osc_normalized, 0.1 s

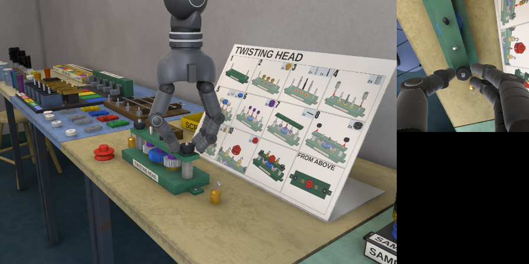R 616 -68 99, 0 -1 -100, 97 -23 0, 27, tips 0 -25 177, 15 24 178, -15 25 178. Base. Camera 316 -657 334, 46 83 -31, 88 -48 0

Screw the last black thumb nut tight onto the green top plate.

[0.000, 0.000, 0.000, 0.000, 0.000, -0.056, 0.82, 0.000, 0.033, -0.018, 0.000, -0.027, -0.016, 0.000, -0.027, -0.016, 0.000, 0.000, 0.000]
